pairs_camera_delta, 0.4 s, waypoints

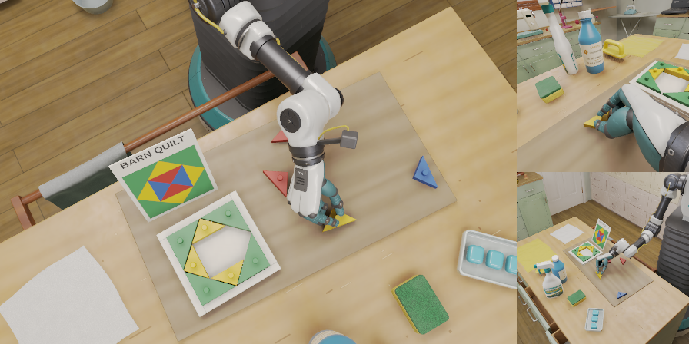R 149 88 940, 58 50 64, -49 84 -22, 1, tips 16 33 125, 16 55 126, 6 44 64, -10 41 56, -21 41 51. Base. Camera 1850, 0 -25 -97

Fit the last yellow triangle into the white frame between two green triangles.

position x=-2 y=-6 z=-26 rotation rx=+0.2 ry=+0.3 rz=+1.3 grip=-1 thumb thumb_x=+1 thumb_y=+10 thumb_z=-3 index index_x=+2 index_y=-10 index_z=-4 middle middle_x=+0 middle_y=+1 middle_z=-1 ring ring_x=+0 ring_y=+2 ring_z=-1 little little_x=+0 little_y=+0 little_z=+0 | base forward=+0 left=+0 turn_left=+0.0
